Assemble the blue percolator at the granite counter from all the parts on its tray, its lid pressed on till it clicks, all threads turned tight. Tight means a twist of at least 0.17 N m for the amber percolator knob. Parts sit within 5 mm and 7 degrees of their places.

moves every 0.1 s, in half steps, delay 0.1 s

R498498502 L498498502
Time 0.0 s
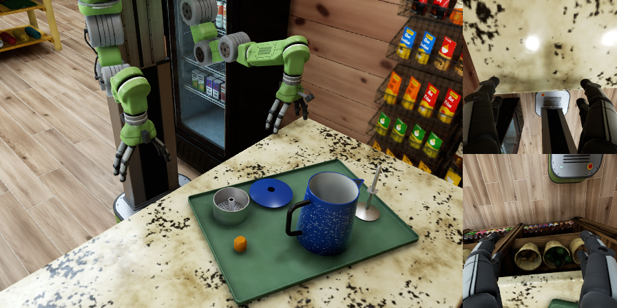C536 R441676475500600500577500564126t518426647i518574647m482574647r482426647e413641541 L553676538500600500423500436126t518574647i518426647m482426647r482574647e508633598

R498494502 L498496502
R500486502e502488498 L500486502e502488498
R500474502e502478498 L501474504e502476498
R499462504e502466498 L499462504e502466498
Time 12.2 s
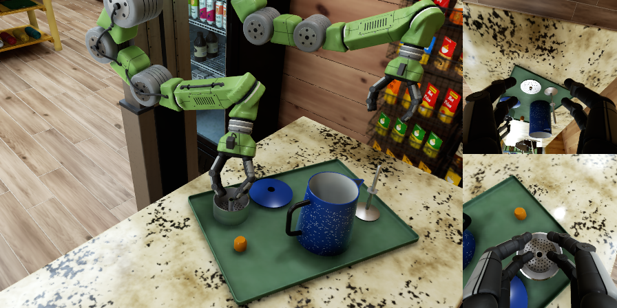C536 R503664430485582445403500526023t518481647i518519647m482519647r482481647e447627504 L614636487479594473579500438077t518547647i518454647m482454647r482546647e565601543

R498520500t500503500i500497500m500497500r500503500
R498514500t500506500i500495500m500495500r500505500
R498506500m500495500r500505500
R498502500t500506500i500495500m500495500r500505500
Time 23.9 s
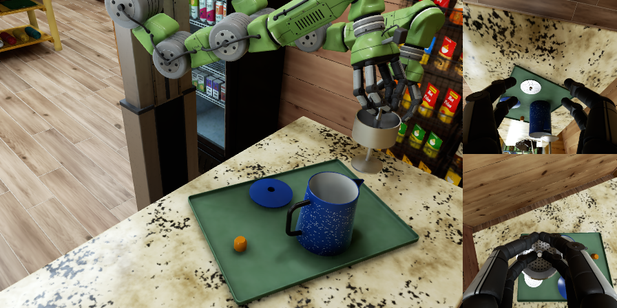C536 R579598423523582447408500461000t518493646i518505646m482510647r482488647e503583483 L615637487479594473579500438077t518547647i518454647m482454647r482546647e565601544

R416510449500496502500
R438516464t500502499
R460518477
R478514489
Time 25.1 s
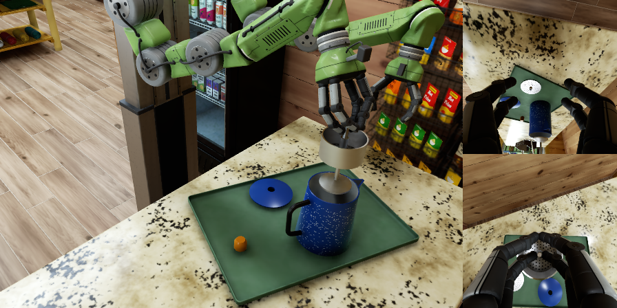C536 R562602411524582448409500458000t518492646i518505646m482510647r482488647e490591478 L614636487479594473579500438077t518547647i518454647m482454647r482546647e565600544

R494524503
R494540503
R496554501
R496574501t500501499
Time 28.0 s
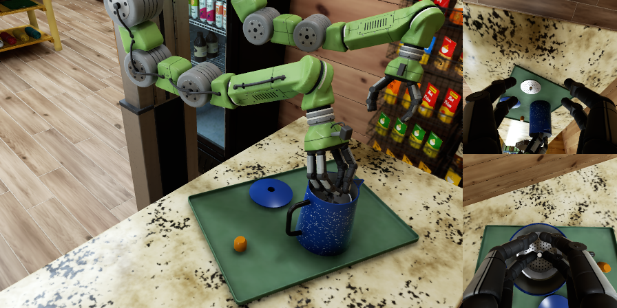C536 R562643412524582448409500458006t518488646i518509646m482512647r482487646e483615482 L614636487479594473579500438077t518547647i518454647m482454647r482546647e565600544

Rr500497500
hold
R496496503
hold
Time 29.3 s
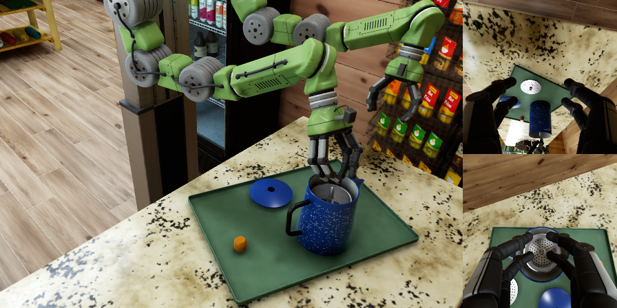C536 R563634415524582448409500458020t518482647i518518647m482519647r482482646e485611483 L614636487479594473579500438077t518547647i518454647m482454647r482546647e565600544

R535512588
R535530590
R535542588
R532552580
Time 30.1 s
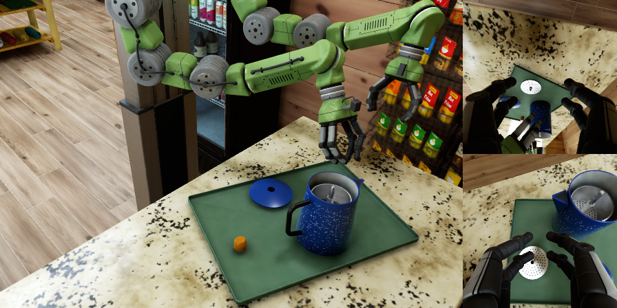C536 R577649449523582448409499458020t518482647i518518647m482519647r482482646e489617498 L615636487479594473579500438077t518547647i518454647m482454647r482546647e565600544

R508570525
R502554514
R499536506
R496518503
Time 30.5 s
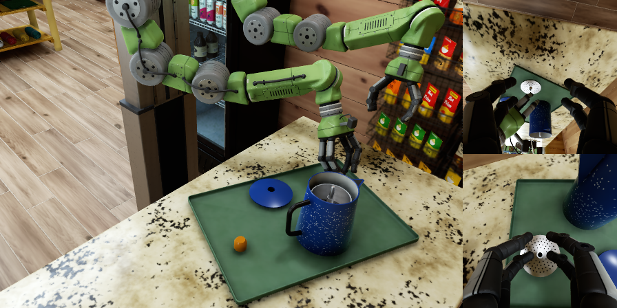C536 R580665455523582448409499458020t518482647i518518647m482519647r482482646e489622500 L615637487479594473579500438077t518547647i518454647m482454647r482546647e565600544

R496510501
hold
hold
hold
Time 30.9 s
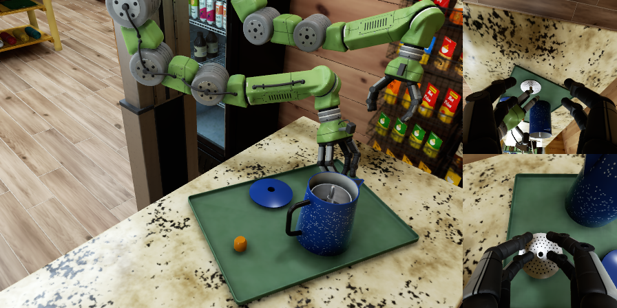C536 R580668455524582448409500458020t518482647i518518647m482519647r482482646e489623500 L614636487479594473579500438077t518547647i518454647m482454647r482546647e565600544

R496510499
R498522498
R498526498
R498524498t500503500i500496500m500497500r500502500
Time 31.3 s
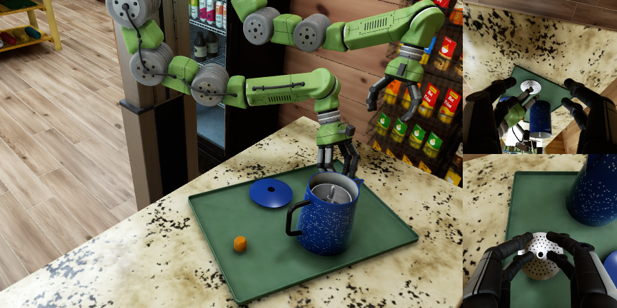C536 R580670455524582448409500458020t518482647i518518647m482519647r482482646e489624500 L615636487479594473579500438077t518547647i518454647m482454647r482546647e565600544

R496520501t500506500i500494500m500495500r500504500
R496510501r500504500
Rt500505500i500494500m500495500r500505500
Rt500505500i500494500m500498500r500505500
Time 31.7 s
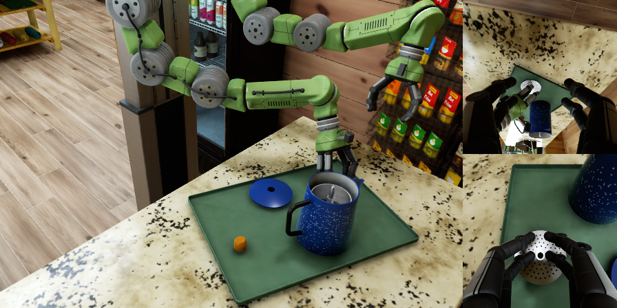C536 R580675455524582448409500458011t518487647i518514647m482515647r482484646e488625500 L615636487479594473579500438077t518547647i518454647m482454647r482546647e565600544

Rt500505500i500494500m500500499r500499500
Rt500505500i500494500m500500499r500499500
Ri500497499m500498499r500502499
Rt500504498i500493497m500492498r500509497
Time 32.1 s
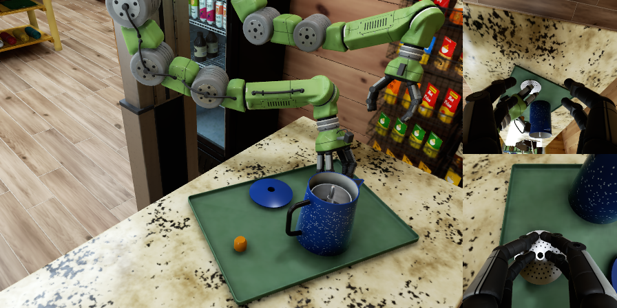C536 R580675455524582448409500458000t518492647i518508647m482515646r482484647e488626500 L614636487479594473579500438077t518547647i518454647m482454647r482546647e565600544

Rt500509495i500486492m500483494r500518493
Rt500509494i500485492m500483493r500518493
Rt500502499i500496498m500494498r500507498
Rt500501500i500497499m500495499r500505499
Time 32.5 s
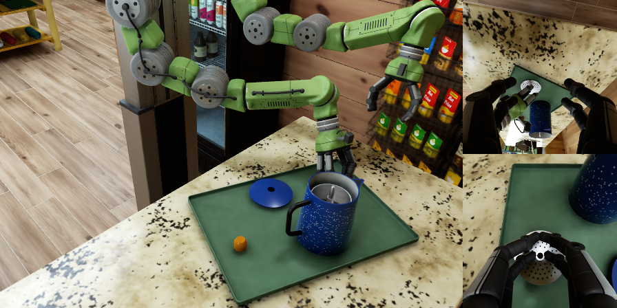C536 R580675455524582448409500458000t518494646i518505646m482514646r482487646e488626500 L615636487479594473579500438077t518547647i518454647m482454647r482546647e565600544

Rt500500499i500498499r500505498
R496486501t500501499m500494498r500506498
R496468499
R495440497500498498500
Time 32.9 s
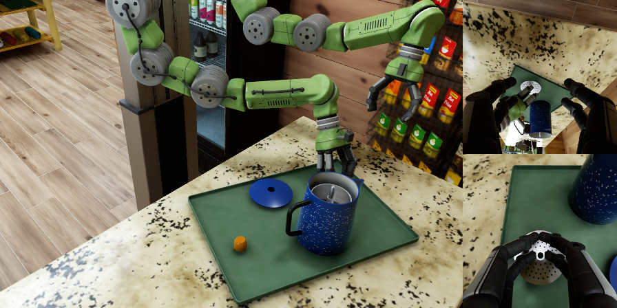C536 R580673455524582448409500458000t518492646i518506646m482515647r482487647e488625500 L615637487479594473579500438077t518547647i518454647m482454647r482546647e565600544

R493416491500494500500
R490400483500492500500t500503499i500497499
R486394476500492500500
R480396462500492500500
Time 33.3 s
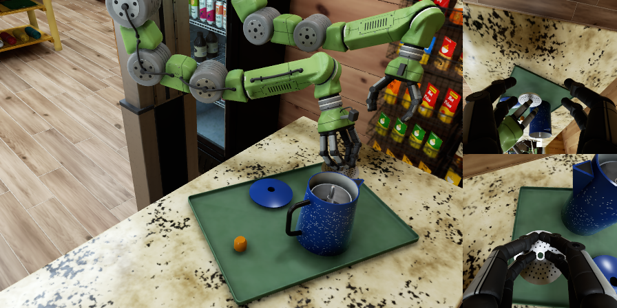C536 R579654453527582449411500454000t518492646i518506646m482514647r482487647e488621499 L615636487479594473579500438077t518547647i518454647m482454647r482546647e565600544

R477400449500492500500
R468414434500492500500
R462430421500492500500
R459452409500492500500
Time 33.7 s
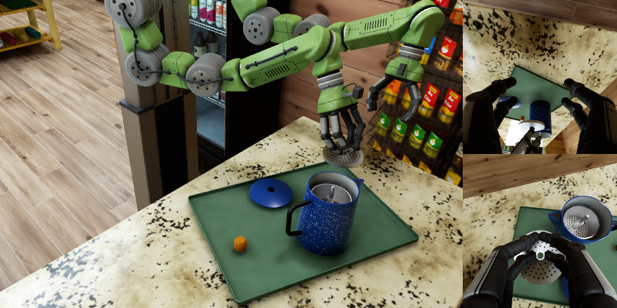C536 R574635440530582451415501448000t518493646i518506646m482514647r482487647e487614494 L615637487479594473579500438077t518547647i518454647m482454647r482546647e565600544

R456470403500492500500
R458492407500494500500
R462506417500496500500
R471514439
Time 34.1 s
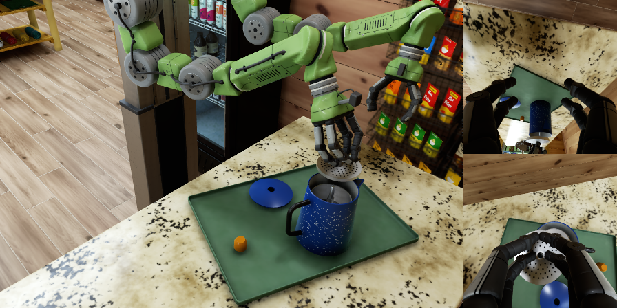C536 R566630420533582453417501444000t518493646i518506646m482514647r482487647e484611485 L614636487479594473579500438077t518547647i518454647m482454647r482546647e565600544

R481514464
R487510482498500500500
R493506493
R495502497
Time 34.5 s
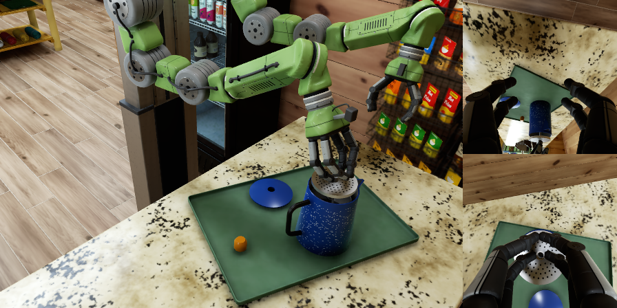C536 R562633412533582453418500443000t518493646i518506646m482514647r482487647e482612480 L614636487479594473579500438077t518547647i518454647m482454647r482546647e565600544

hold
hold
hold
R498506500
R498512500
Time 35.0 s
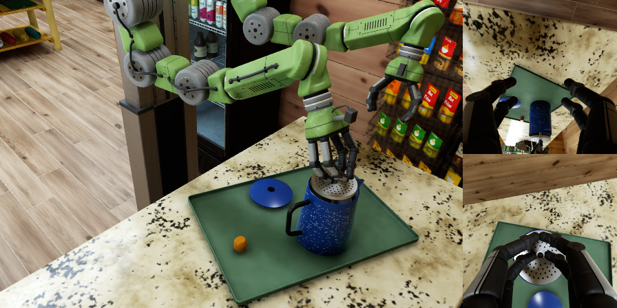C536 R562633412533582453418500443000t518493646i518506646m482514647r482487647e482612480 L614636487479594473579500438077t518547647i518454647m482454647r482546647e565600544

R496518503
R496520503
R496524501
R498528500
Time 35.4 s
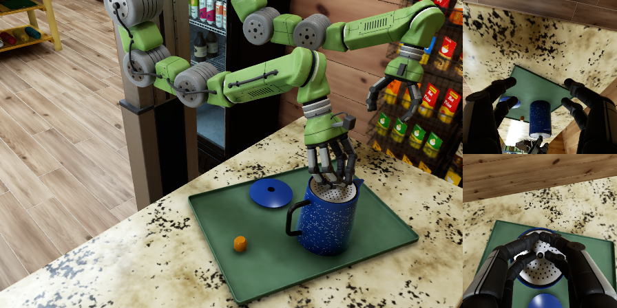C536 R562638412533582453418500443000t518493646i518506646m482514647r482487647e481614481 L614636487479594473579500438077t518547647i518454647m482454647r482546647e565600544

R498528500
R496522503
R496514503
R496508501m500494498
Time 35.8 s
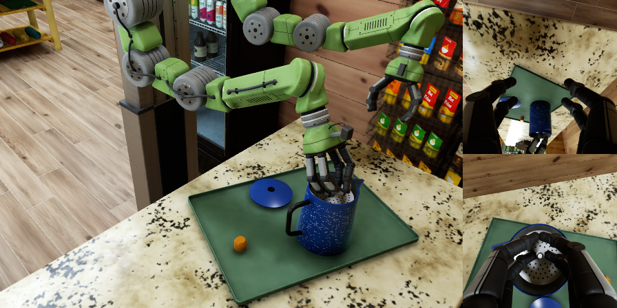C536 R562644412533582453418500443000t518493646i518506646m482514647r482487647e480617481 L614637487479594473579500438077t518547647i518454647m482454647r482546647e565600544

R498502500t500499500i500501499m500497498r500503498
Rt500493500i500507500m500501499r500499499
R496498501t500489501i500512501m500504500r500496500
R496498501i500511501m500504500r500495500
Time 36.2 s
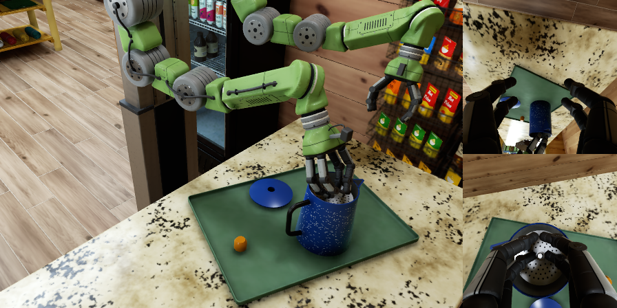C536 R562644412533582453418500443004t518489646i518509646m482515646r482485646e480618481 L614636487479594473579500438077t518547647i518454647m482454647r482546647e565600544

hold
Rr500498500
R498496502
R498488502
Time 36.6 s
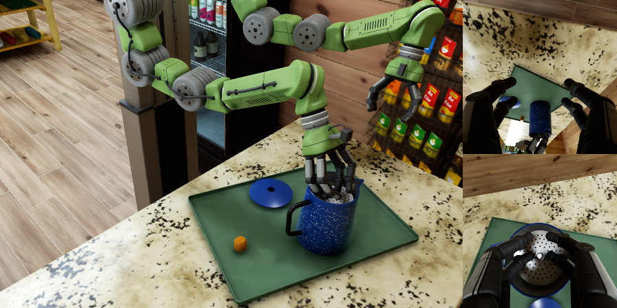C536 R562644412533582453418500443020t518482647i518518647m482519646r482481646e480618481 L614636487479594473579500438077t518547647i518454647m482454647r482546647e565600544

R498480500
R496476501
R496472503t500497500i500503500m500502500r500497500
R493468507t500492500i500509500m500508500r500492500
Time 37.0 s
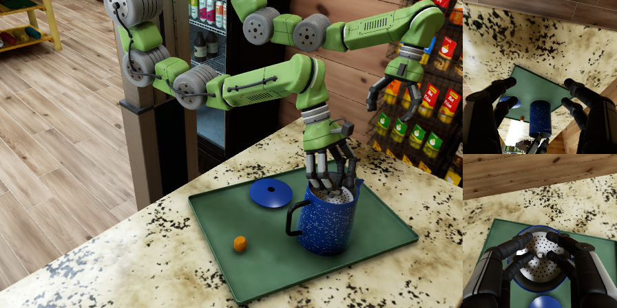C536 R562640412533582453418500443020t518482647i518518647m482519646r482481646e481616481 L614636487479594473579500438077t518547647i518454647m482454647r482546647e565600544

R486470514502500502500t500487500i500514500m500513500r500487500
R476484528509500505500t500483500i500517500m500517500r500483500
R467502539513500508500t500482500i500518500m500519500r500481500
R464516546516500512500t500482500i500519500m500519500r500481500
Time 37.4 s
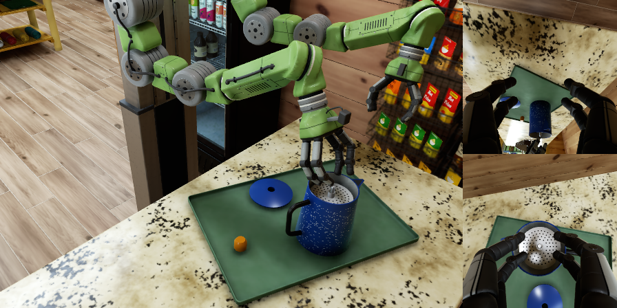C536 R559636416531584456418501443050t518466647i518533647m482533647r482467647e480614482 L614636487479594473579500438077t518547647i518454647m482454647r482546647e565600544

R466524545518500514500t500482500i500519500m500519500r500481500
R468530543518500512500t500482500i500519500m500519500r500481500
R467534541518500512500t500483500i500519500m500519500r500481500
R465536541518500514500t500484500i500519500m500519500r500481500
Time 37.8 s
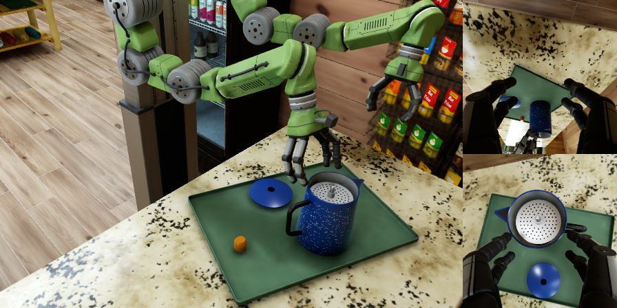C536 R551642426523592467418500443096t518444647i518555647m482556647r482444647e477614484 L614636487479594473579500438077t518547647i518454647m482454647r482546647e565600544

R467536541518500514500t500489500
R467536541518500512500t500492499
R467536539518500512500
R469538539518500512500t500499500
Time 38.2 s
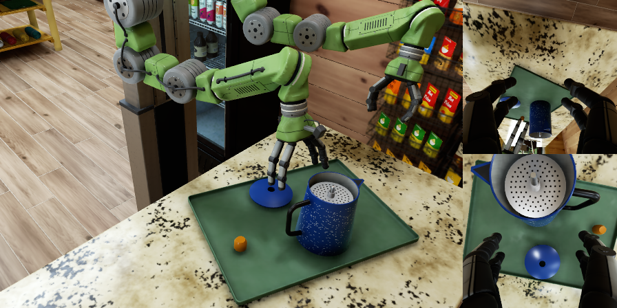C536 R544650435514597480418500443126t518429647i518572647m482572647r482428647e474615487 L614636487479594473579500438077t518547647i518454647m482454647r482546647e565600544

R471540538518500512500
R471540536518500512500t500501500
R469540537518500512500
R471542536516500512500
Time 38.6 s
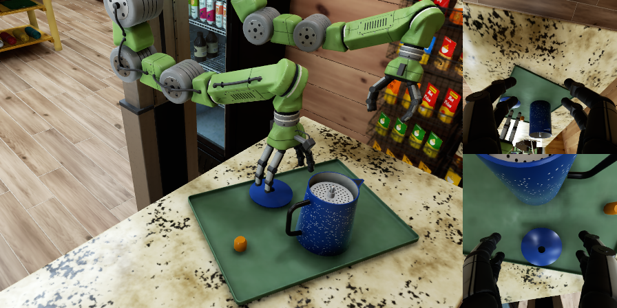C536 R538659443506600493418501443126t518429647i518572647m482572647r482428647e471616488 L614636487479594473579500438077t518547647i518454647m482454647r482546647e565600544

R473542534512500510500
R477534525507500505500
R484528518
R490518512
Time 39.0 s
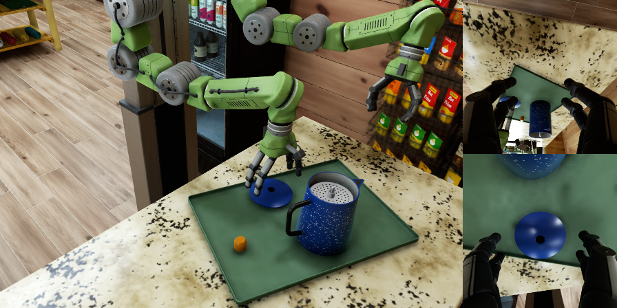C536 R533667450500600500418500443126t518429647i518572647m482572647r482428647e468618490 L614636487479594473579500438077t518547647i518454647m482454647r482546647e565600544

R493510507
hold
hold
hold
R498508500
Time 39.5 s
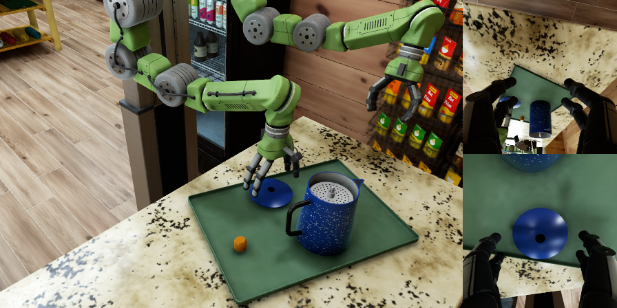C536 R532670451500600500418500443126t518429647i518572647m482572647r482428647e467620491 L614636487479594473579500438077t518547647i518454647m482454647r482546647e565600544

R498518500
R496528501
R498532500
R498528500
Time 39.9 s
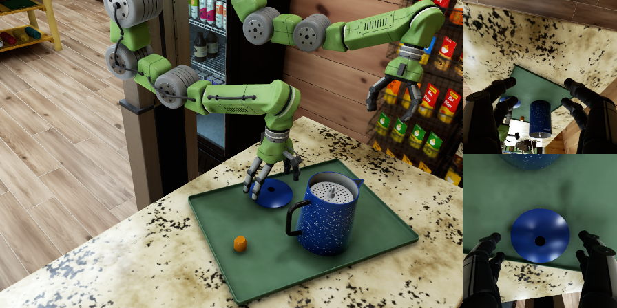C536 R532673451500600500418500443126t518429647i518572647m482572647r482428647e467622491 L614636487479594473579500438077t518547647i518454647m482454647r482546647e565600544

R498520500t500503500i500498500m500498500r500502500
R498514500t500508500i500493500m500492500r500508500
R496508501t500510500i500489500m500489500r500511500
Rt500503501i500495501m500495501r500505501
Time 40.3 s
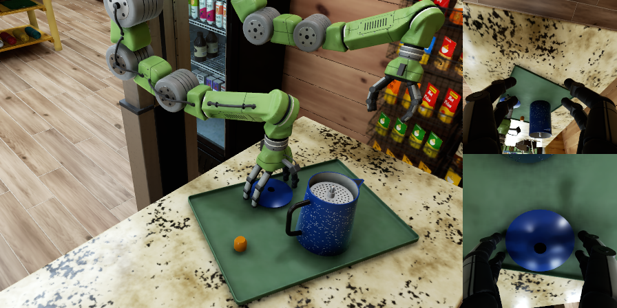C536 R532679451500600500418500443120t518432647i518569647m482569647r482431647e466624492 L614636487479594473579500438077t518547647i518454647m482454647r482546647e565600544

Rt500514502i500478503m500478503r500522503
Rt500529501i500457500m500457500r500543500
R498500502t500540498i500442493m500442493r500558493
hold
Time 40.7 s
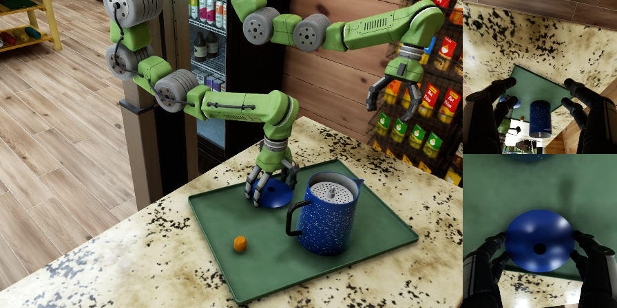C536 R532679451500600500418500443105t519440648i518560648m482560648r482440648e466625492 L614636487479594473579500438077t518547647i518454647m482454647r482546647e565600544

R498500500
hold
Rt499535498i500447494m500447494r500552494
R498498500t499530499i500453497m500454497r500545497
R498490500t499527500i500458498m500458498r500541498
R498474500t499524500i500461499m500461499r500538499
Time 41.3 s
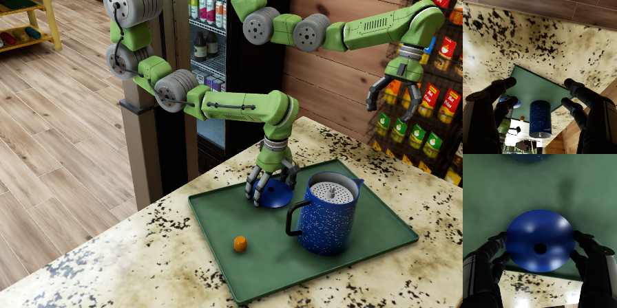C536 R532679451500600500418500443103t519441648i518560648m482560648r482441648e466625492 L614636487479594473579500438077t518547647i518454647m482454647r482546647e565600544

R500448500500494500500t499523501i500464500m500464500r500536500
R500426498500488500500t499522501i500465500m500466500r500534500
R503408493500484500500t499521501i500466500r500533500
R506400487500480500500
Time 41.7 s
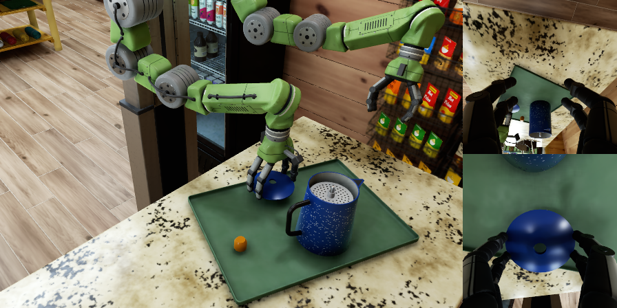C536 R532669451500600500421500439104t519440648i518560648m482560648r482441648e467620491 L614636487479594473579500438077t518547647i518454647m482454647r482546647e565600544

R515396480500480500500e533440475 Le502502498
R522400471500480500500i500465500
R529408462500480500500t499522501r500534500
R535418451500480500500
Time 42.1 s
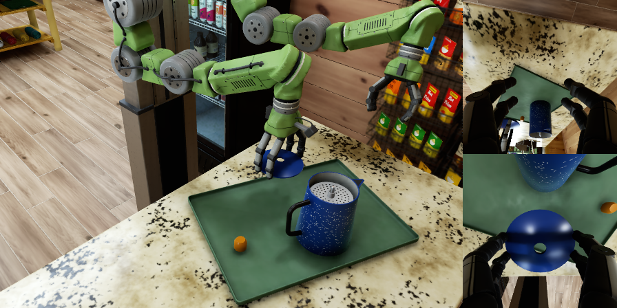C536 R536648446501600500431500428104t519440648i518560648m482560648r482440648e473607487 L614636487479594473579500438077t518547647i518454647m482454647r482546647e565601544

R544434439500480500500i501464500m501465500
R551450432500478500500
R556470425498478498500
R557488421498480498500
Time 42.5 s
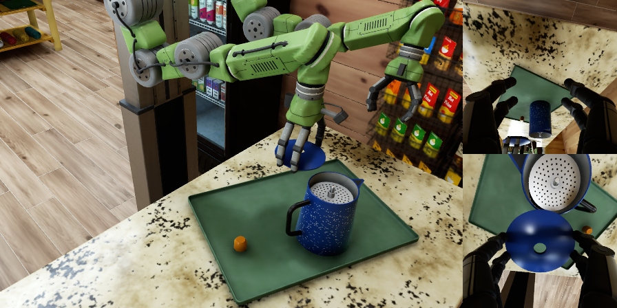C536 R546634433499600501443500418104t519440648i518560648m482560648r482440648e485592476 L614636487479594473579500438077t518547647i518454647m482454647r482546647e565601544

R553506430498486498500
R542516443497492496500
R529520462497496496500
R515516478
